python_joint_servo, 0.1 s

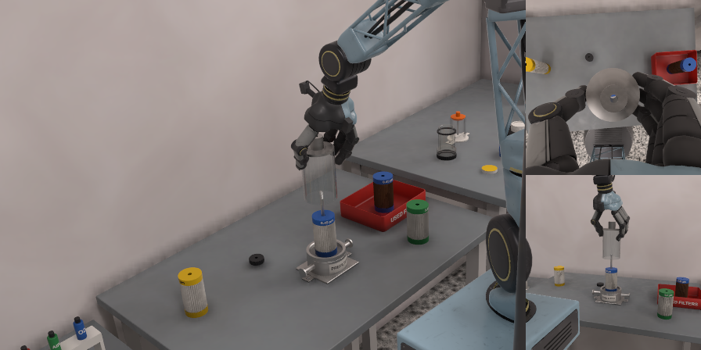R joints 33 4 31 123 -4 29 93, 644 -35 315, 42 -2 -91, -5 -100 0, 74, tips 0 -51 176, 30 39 178, 0 47 178, -30 39 178. Torso joints 468. Camera -479 936 966, 74 -53 -42, -62 -78 -11
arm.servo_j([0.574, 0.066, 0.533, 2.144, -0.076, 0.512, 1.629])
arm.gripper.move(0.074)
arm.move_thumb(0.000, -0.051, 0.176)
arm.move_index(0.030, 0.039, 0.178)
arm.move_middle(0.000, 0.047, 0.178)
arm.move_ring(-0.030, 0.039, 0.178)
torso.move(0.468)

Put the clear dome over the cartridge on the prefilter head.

arm.servo_j([0.543, 0.115, 0.513, 2.188, -0.149, 0.426, 1.696])
arm.gripper.move(0.060)
arm.move_thumb(0.000, -0.037, 0.174)
arm.move_index(0.030, 0.032, 0.177)
arm.move_middle(0.000, 0.036, 0.177)
arm.move_ring(-0.030, 0.031, 0.177)
